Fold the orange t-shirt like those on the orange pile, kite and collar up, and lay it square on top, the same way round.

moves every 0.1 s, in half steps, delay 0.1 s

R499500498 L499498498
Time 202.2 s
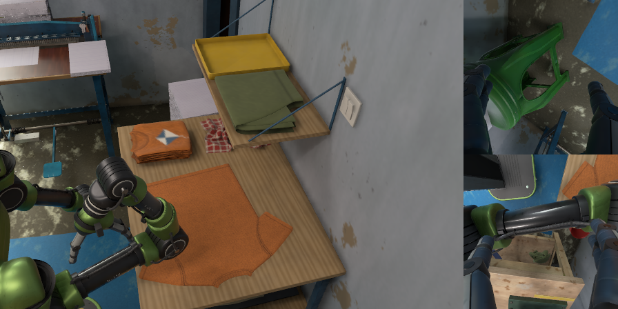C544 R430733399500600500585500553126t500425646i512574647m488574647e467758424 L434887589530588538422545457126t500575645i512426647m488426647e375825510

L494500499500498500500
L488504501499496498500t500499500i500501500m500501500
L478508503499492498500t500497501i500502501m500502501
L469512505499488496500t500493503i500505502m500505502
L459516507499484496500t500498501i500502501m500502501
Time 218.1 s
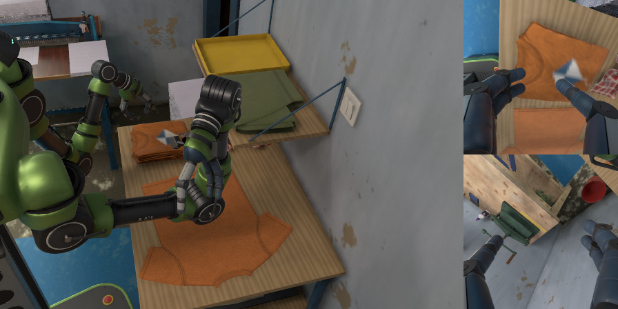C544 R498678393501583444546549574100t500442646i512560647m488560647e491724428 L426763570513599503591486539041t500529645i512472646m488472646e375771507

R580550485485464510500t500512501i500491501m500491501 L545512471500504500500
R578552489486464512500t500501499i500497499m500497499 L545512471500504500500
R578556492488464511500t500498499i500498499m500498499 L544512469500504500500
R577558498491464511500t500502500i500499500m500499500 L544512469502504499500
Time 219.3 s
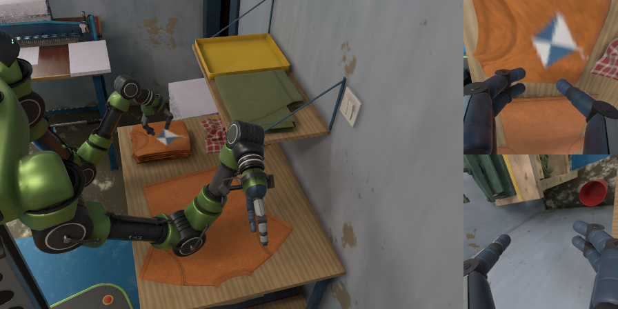C544 R532706395520578441491562578083t500450646i512550647m488550647e478747418 L446770557513599503594487533041t500529645i512472646m488472646e379772500

R548582537506462513500t500503500i500497500m500497500 L541520469
R544586542509462513500t500509500i500492500m500492500 L540522467500504503500
R540588547509462513500t500501500i500499500m500499500 L540522467500504503500
R534590552512462514500t500507499i500494500m500494500 L540522467500506503500
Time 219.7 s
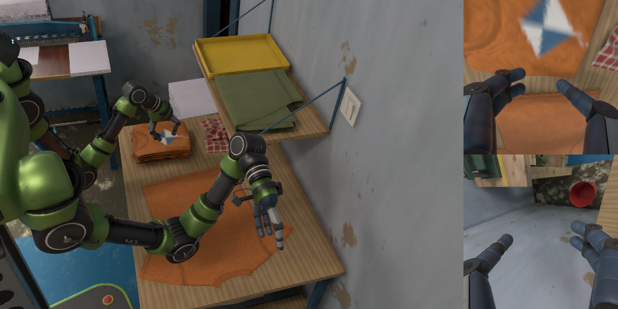C544 R540720401525582448470557576071t500456646i512545647m488545647e474752416 L453773553512599503595488530041t500529645i512472646m488472646e381773498

R529592555513462515500t500499500i500499500m500499500 L540524467
R524592559515462514500t500501500i500497500m500497500 L540524467500506500500
R518592561515462514500t500499500 L539526468501504502500
R511592565516462516500t500501500i500497500m500497500 L540526470501504502500
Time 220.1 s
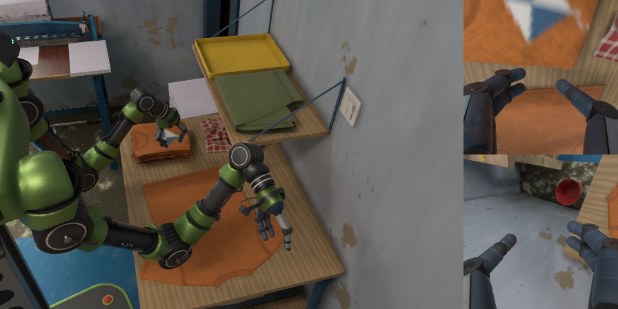C544 R545737412527588461448548571068t500457646i512543647m488543647e468756414 L461778547510599502596489527041t500529645i512472646m488472646e382773496

R505592567518464515500t500504500 L540524470500504503500
R502590569518466515500t500503500i500497500m500497500 L540524470498504501500
R496588568518466515500t500504499i500497499m500497499 L539524473500506500500
R494584568518468515500t500509499i500492499m500492499 L538524474501506502500
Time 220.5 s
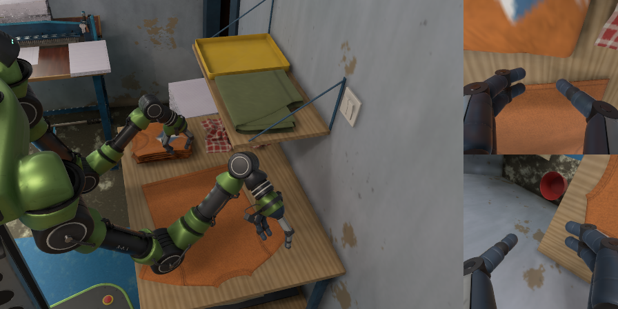C544 R546751423526593474431537563062t500461646i512540647m488540647e463760413 L467782542509600502596491525041t500529645i512472646m488472646e384772495

R491580567518468515500t500502500i500499500m500499500 L537524476
R490576566518470515500t500506500i500495500m500495500 L538522478500504503500
R487572562515472514500t500499500i500499500m500499500 L540522480500504503500
R488568560515474514500t500501500i500497500m500497500 L541520481
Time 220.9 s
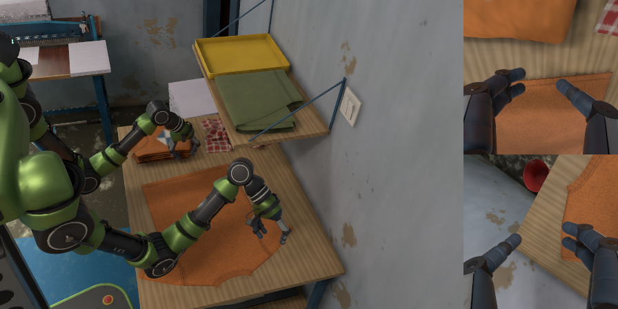C544 R545764434521597486419525553051t500466645i512535646m488535646e459763411 L474786539507600502597492522041t500529645i512472646m488472646e387772494

R488562557514476512500t500499500 L540518484501504502500
R491558553514478512500t500502500i500497500m500497500 L541516489500504500500
R493554549511478509500t500504500 L542516490500504503500
R498548546509480509500t500503500i500497500m500497500 L544516493
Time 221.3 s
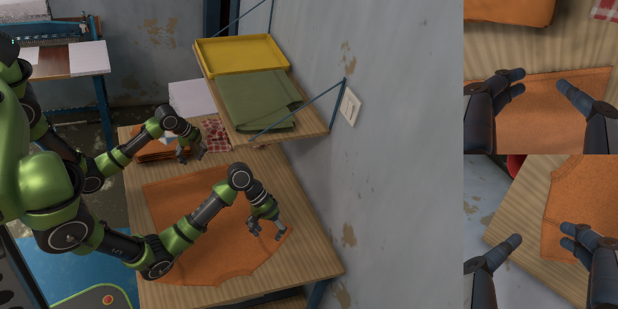C544 R543774443515599495411516544048t500467645i512533646m488533646e457764411 L480789537506600502598494520041t500529645i512472646m488472646e391770495

R506544547507480507500t500504500i500497500m500497500 L545514495500502503500
R514544549506482508500t500508498i500492499m500492499 L547514497500502503500
R524544552506482508500t500501500i500499500m500499500 L549512500500502503500
R532544556504482509500t500506499i500495499m500495499 L551512503500502503500
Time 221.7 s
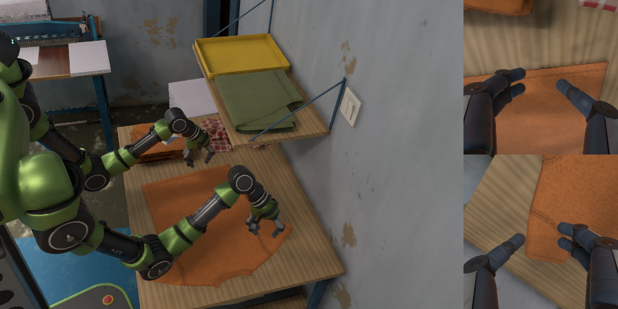C544 R544781450512599499407511536037t500473644i512528646m488528646e458763412 L487791536504600501598496519041t500529645i512472646m488472646e396768496

R537544560502480510500t500497501i500501500m500501500 L552512505500502503500
R542540561501480509500 L552512508
R543538558500482507500 L550510509500502503500
R542534553500484507500i500501501m500501501 L548508510
